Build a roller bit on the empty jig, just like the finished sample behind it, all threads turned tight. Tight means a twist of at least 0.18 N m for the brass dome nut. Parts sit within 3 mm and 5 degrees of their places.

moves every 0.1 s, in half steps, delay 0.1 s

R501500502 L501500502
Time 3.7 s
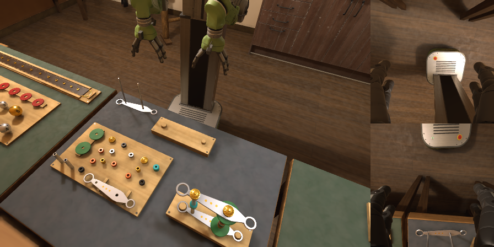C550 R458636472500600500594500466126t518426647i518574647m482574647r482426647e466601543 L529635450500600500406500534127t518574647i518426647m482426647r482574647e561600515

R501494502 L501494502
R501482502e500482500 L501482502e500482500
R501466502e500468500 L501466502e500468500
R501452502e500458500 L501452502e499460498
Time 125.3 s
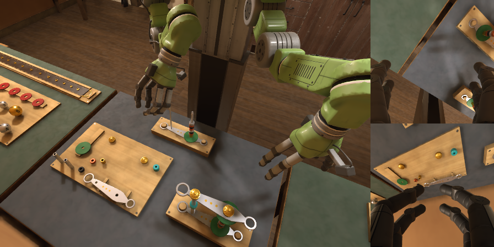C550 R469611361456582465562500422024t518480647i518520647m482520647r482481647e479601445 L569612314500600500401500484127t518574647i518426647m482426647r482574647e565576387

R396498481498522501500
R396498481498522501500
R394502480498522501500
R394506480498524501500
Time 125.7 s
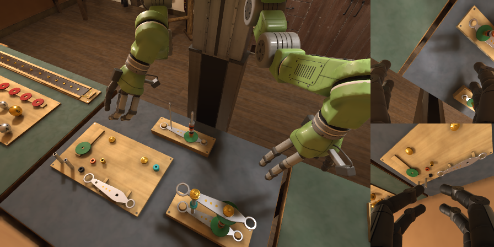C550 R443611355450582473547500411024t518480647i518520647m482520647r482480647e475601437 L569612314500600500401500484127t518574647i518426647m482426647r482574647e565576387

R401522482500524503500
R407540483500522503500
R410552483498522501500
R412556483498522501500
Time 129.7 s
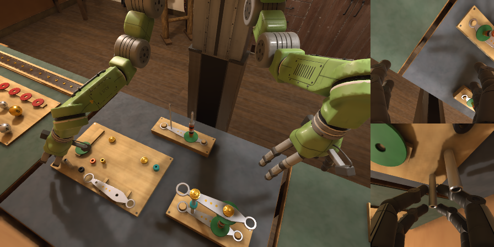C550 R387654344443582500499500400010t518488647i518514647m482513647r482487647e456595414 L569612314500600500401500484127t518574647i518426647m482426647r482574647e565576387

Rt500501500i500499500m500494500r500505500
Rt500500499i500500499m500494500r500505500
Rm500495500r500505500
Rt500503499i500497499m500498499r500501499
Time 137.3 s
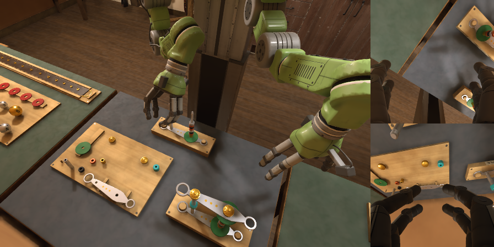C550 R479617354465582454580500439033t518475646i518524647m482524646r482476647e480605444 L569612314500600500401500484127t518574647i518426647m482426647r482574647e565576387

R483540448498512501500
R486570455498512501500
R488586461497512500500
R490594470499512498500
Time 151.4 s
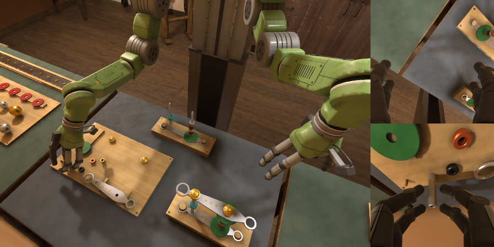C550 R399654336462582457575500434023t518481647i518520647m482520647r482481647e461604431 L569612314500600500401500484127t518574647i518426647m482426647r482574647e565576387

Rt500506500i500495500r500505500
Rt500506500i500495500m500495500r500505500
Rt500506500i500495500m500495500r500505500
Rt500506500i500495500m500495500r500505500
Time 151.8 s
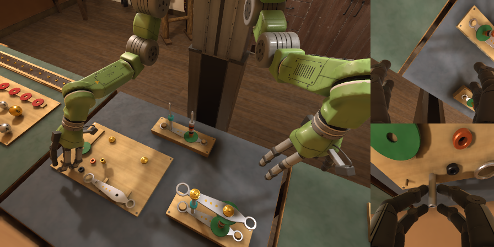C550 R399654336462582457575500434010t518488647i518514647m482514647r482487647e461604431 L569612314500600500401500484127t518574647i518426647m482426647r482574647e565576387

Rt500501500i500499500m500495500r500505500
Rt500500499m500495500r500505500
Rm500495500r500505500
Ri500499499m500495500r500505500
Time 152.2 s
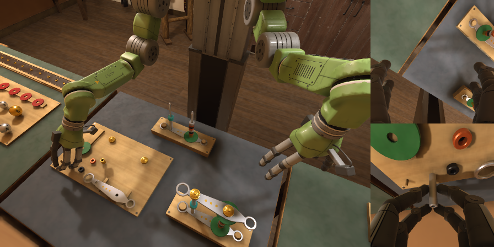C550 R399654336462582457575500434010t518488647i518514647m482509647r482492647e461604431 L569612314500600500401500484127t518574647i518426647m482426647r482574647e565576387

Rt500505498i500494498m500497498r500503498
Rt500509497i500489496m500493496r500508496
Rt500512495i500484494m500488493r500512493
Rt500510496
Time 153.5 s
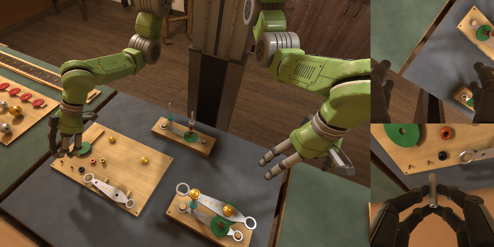C550 R406637339463582456577500436007t518490647i518513647m482506645r482495646e462605433 L569612314500600500401500484127t518574647i518426647m482426647r482574647e565576387

R573430537500494500500
R576432538502492499500
R576436538502492499500
R579442538500492500500
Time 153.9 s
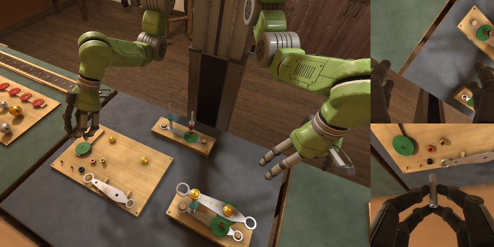C550 R422622347465582454580500440007t518490647i518513647m482506645r482495646e468606439 L569612314500600500401500484127t518574647i518426647m482426647r482574647e565576387

R583448540500492500500
R588458544502492499500
R592468546502492499500
R595480546502494499500
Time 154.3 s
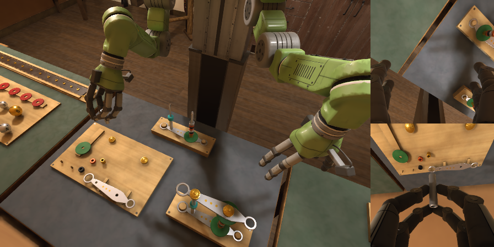C550 R440611356468582452583500445007t518490647i518513647m482506645r482495646e473605446 L569612314500600500401500484127t518574647i518426647m482426647r482574647e565576387

R596490548502494499500
R596498548500492500500
R596502548500492500500
R596502548502492499500
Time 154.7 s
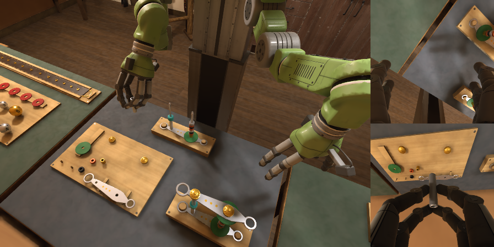C550 R461609365470581450586500449007t518490647i518513647m482506645r482495646e475605456 L569612314500600500401500484127t518574647i518426647m482426647r482574647e565576387

R593502547502492499500
R585504543500494497500
R572504536499494498500
R550504527
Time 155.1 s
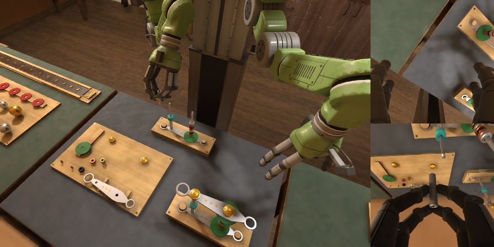C550 R480610374473582449588500453007t518490647i518513647m482506645r482495646e473605463 L569612314500600500401500484127t518574647i518426647m482426647r482574647e565576387

R530502517502498499500
R514500509
hold
hold
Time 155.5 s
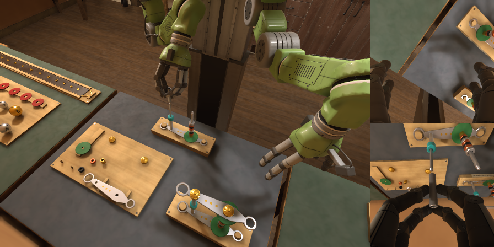C550 R486610377474582449589500454007t518490647i518513647m482506645r482495646e472604464 L569612314500600500401500484127t518574647i518426647m482426647r482574647e565576386

R500500503
R500502503
R500510503
R498520504
R498532504
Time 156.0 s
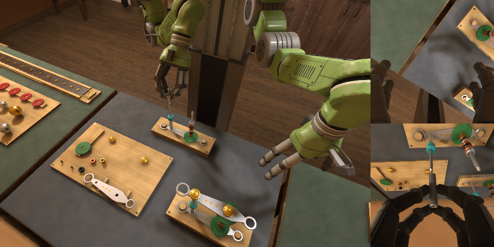C550 R486612377474582449589500454007t518490647i518513647m482506645r482495646e471605465 L569612314500600500401500484127t518574647i518426647m482426647r482574647e565576386

R500542503
R500558503
R500568503
R500556503
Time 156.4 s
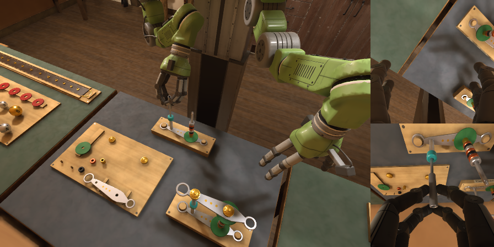C550 R486623377474582449589500454007t518490647i518513647m482506645r482495646e468607470 L569612314500600500401500484127t518574647i518426647m482426647r482574647e565576386

R500534503t500507497i500489495m500492496r500508496
R500516503t500503499i500496499m500497499r500503499
Rt500499500i500501500m500501500r500499500
Rt500499500i500501500m500501500r500499500
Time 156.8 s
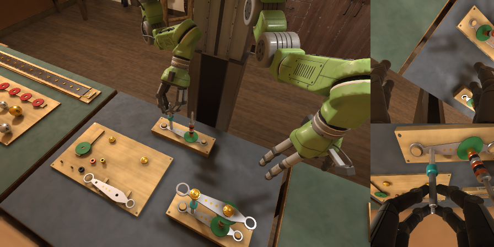C550 R486630377474582449589500454008t518490647i518513647m482506645r482494646e467607472 L569612314500600500401500484127t518574647i518426647m482426647r482574647e565576386

Rt500498500i500502500m500502500r500498500
Rt500498500i500502500m500502500r500498500
Rt500494500i500506500m500507500r500493500
Rt500493499i500507499m500510500r500489500
Ri500504500m500510501
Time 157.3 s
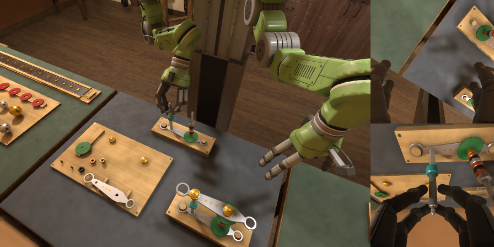C550 R486630377474582449589500454020t518483647i518519647m482513646r482487646e467607472 L569612314500600500401500484127t518574647i518426647m482426647r482574647e565576386

Rt500497500i500501500r500493501
hold
hold
R500482503500504500500t500497500i500503500m500504500r500496500
R500462503500510500500i500503500
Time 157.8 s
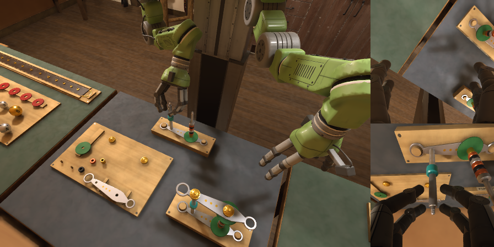C550 R486630377474582449589500454024t518480647i518520647m482519647r482481647e467607472 L569612314500600500401500484127t518574647i518426647m482426647r482574647e565576386

R497444500500516500500
R488436494500520500500
R467450483500522500500
R443472471500524500500
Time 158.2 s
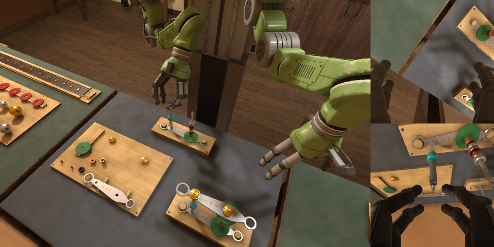C550 R484619377469582452584500445030t518477647i518523647m482523647r482477647e471606465 L569612314500600500401500484127t518574647i518426647m482426647r482574647e565576386

R423488461500526500500
R409496453500528503500
R405498451500530503500
R404498452498530501500
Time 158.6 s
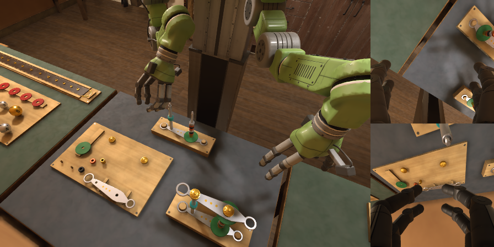C550 R469616368460582459572500430030t518477647i518523647m482523647r482477647e476606456 L569612314500600500401500484127t518574647i518426647m482426647r482574647e565576387

R403498451498528501500
R404500450498528501500
R409510453498530501500
R415524457498530501500
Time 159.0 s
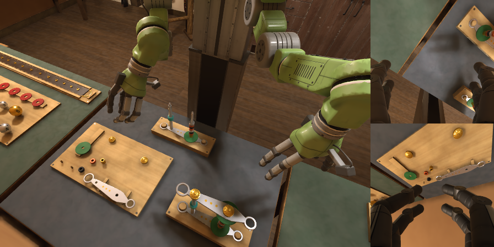C550 R447616357452582469555500416030t518477647i518523647m482523647r482477647e476605442 L569612314500600500401500484127t518574647i518426647m482426647r482574647e565576387

R423548461498528501500
R431568465498528501500
R435578467498528501500
R436580465498528501500
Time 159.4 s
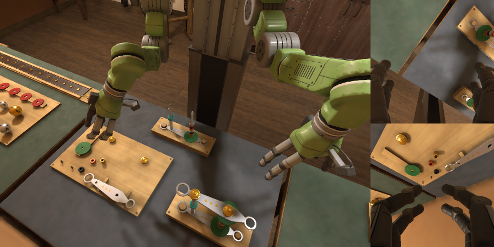C550 R430625348446582480535500406030t518477647i518523647m482523647r482477647e472604431 L569612314500600500401500484127t518574647i518426647m482426647r482574647e565576387

R437580467498528501500
R437580467497528500500
R443572471497524500500
R452562476497520500500
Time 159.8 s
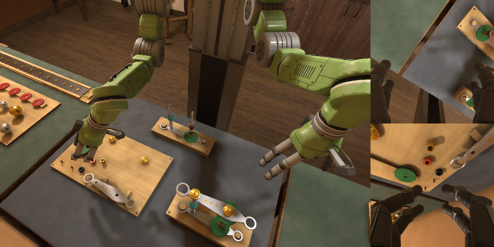C550 R416643341443582493513501401030t518477647i518523647m482523647r482477647e468601420 L569612314500600500401500484127t518574647i518426647m482426647r482574647e565576387

R467544483497514500500
R482526489497510500500
R495512496
hold
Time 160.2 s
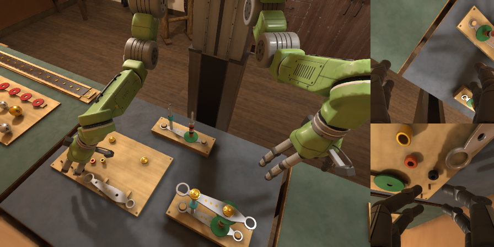C550 R407653337442582500500500400030t518477647i518523647m482523647r482477647e463596411 L569612314500600500401500484127t518574647i518426647m482426647r482574647e565576387

hold
R500500503
R498502501
R500512503
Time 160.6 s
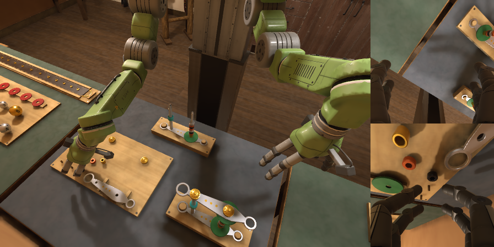C550 R408653337442582499501500400030t518477647i518523647m482523647r482477647e463596412 L569612314500600500401500484127t518574647i518426647m482426647r482574647e565576387

R500522503
R501526504
R500520503
R502512503
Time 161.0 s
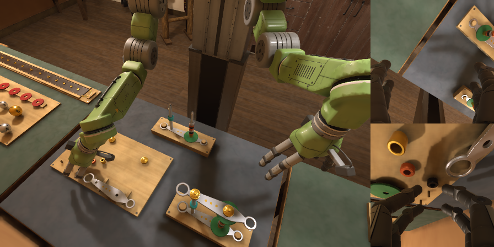C550 R407658337442582499501500400030t518477647i518523647m482523647r482477647e463596411 L569612314500600500401500484127t518574647i518426647m482426647r482574647e565576387

R501502502
hold
Rt500503500i500497500m500497500r500503500
Rt500505500i500495500m500495500r500505500
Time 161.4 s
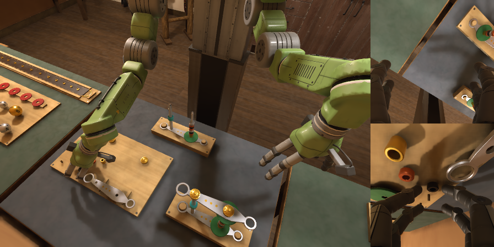C550 R408659337442582499501499400030t518477647i518523647m482523647r482477647e463596411 L569612314500600500401500484127t518574647i518426647m482426647r482574647e565576387

hold
Rt500505500i500495500m500495500r500505500
Rt500505500i500495500m500495500r500505500
Rt500505500i500495500m500495500r500505500
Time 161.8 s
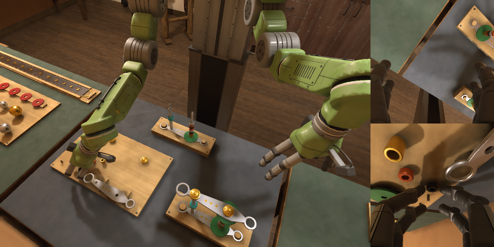C550 R408659336442582499501499400020t518483647i518519647m482518647r482483647e463596411 L569612314500600500401500484127t518574647i518426647m482426647r482574647e565576387

Rt500505500i500494500m500495500r500505500
Rt501500500i500499500m500495500r500505500
Rm500495500r500505500
Rm500495500r500505500
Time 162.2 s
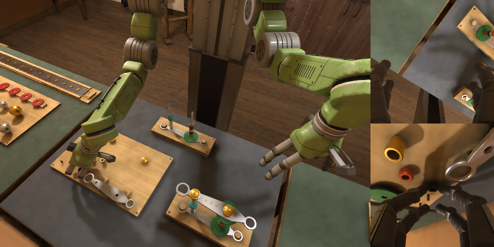C550 R408659336442582499501499400017t518485647i518518647m482512647r482488647e463596411 L569612314500600500401500484127t518574647i518426647m482426647r482574647e565576387

Rm500495500r500505500
Rm500495500r500505500
Rt500504499i500494498m500497498r500503498
Rt500507497i500489496m500492496r500507496
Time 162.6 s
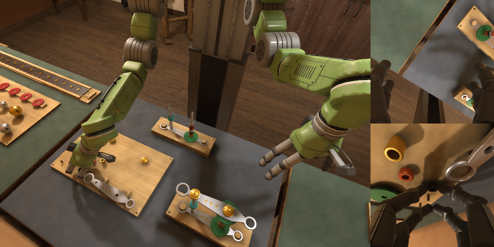C550 R408659336442582499501499400017t519485647i518518647m482507647r482493647e463596411 L569612314500600500401500484127t518574647i518426647m482426647r482574647e565576387

Rt500508497i500488496m500491495r500508495
Rt500508497r500508496
hold
hold
R501484504
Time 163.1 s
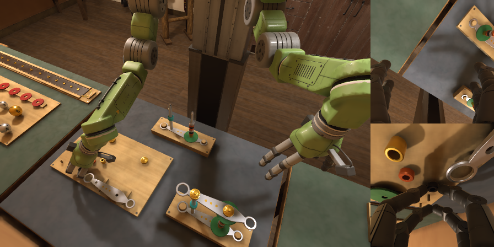C550 R408659337442582499501499400015t518486646i518517647m482506646r482494645e463596411 L569612314500600500401500484127t518574647i518426647m482426647r482574647e565576387

R506464505500498500500
R526444511500488500500t500505498i500492497m500495498r500505498
R547430519500480500500t500504499i500493498m500496499r500504499
R565424526500476500500t500505498i500492497m500495498r500505498
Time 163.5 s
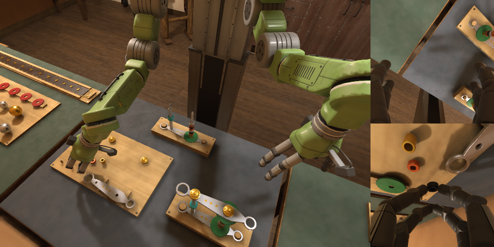C550 R412650338443582496507499400015t518486646i518517647m482506646r482494646e465598415 L569612314500600500401500484127t518574647i518426647m482426647r482574647e565576387

R573422527501474502500t500506498i500491497m500494497r500506497
R575424526501472502500t500507498i500490497m500493497r500507497
R574424525503470500500t500508497i500489496m500492496r500508496
R575428526503470500500
